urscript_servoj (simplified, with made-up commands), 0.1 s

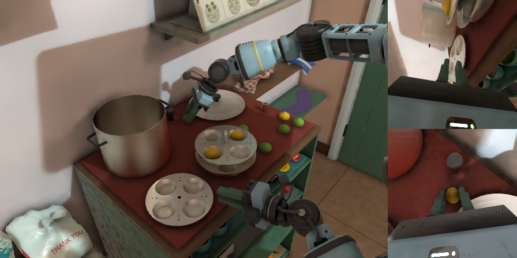R joints 87 48 -91 58 102 -35 -26, 659 -404 26, 51 25 -82, 45 -89 0, 32. L joints 17 3 -52 104 -61 -44 -28, 436 -48 62, 95 -23 -19, -18 5 -98, 16. Torso joints 468. Base. Camera 304 495 699, 28 -75 -60, -95 -32 -4
right: servoj([1.5137, 0.8348, -1.5913, 1.0036, 1.7863, -0.6138, -0.4580])
right: rq_move(180)
left: servoj([0.2885, 0.0452, -0.9064, 1.8138, -1.0731, -0.7621, -0.4973])
left: rq_move(219)
set_torso([0.468])
set_base([0.000, 0.000, 0.0000])

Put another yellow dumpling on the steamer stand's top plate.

right: servoj([1.5194, 0.8396, -1.5927, 1.0123, 1.7816, -0.6172, -0.4501])
right: rq_move(182)
